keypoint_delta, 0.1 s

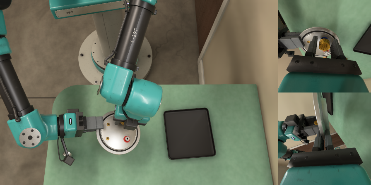R -129 798 194, 95 29 14, -29 96 -4, 8. L -46 793 206, -28 96 -4, 96 28 -10, 41. Camera 1769, -1 94 35, 100 1 0

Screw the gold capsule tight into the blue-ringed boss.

R500500500497506500502491500 L500500500496500527504500473
